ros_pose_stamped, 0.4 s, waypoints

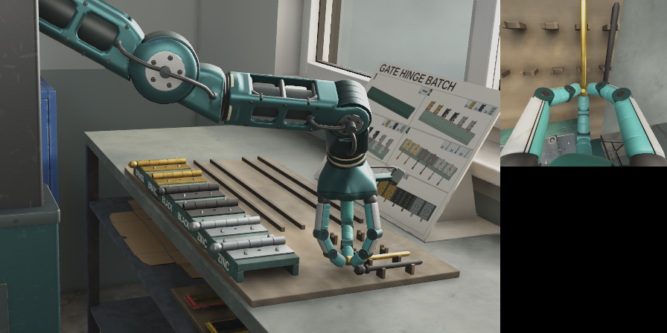R -38 -573 35, -18 0 -98, -86 48 16, 10, tips 0 -13 152, 12 7 151, -11 6 151. Base. Camera -1002 5 476, 89 -37 -26, -38 -93 5
pose: {position: {x: -0.0381, y: -0.5727, z: 0.0346}, orientation: {x: 0.506, y: -0.858, z: -0.044, w: 0.078}}
gripper: {position: 0.0095}
thumb: {thumb_x: 0.0000, thumb_y: -0.0130, thumb_z: 0.1516}
index: {index_x: 0.0117, index_y: 0.0068, index_z: 0.1514}
middle: {middle_x: -0.0110, middle_y: 0.0063, middle_z: 0.1514}
base: {forward: 0.0000, left: 0.0000, turn_left: 0.000}

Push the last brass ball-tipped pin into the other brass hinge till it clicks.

pose: {position: {x: -0.0371, y: -0.5726, z: 0.0604}, orientation: {x: 0.506, y: -0.858, z: -0.045, w: 0.078}}
gripper: {position: 0.0116}
thumb: {thumb_x: 0.0000, thumb_y: 0.0084, thumb_z: 0.1391}
index: {index_x: -0.0142, index_y: -0.0086, index_z: 0.1315}
middle: {middle_x: 0.0150, middle_y: -0.0086, middle_z: 0.1324}
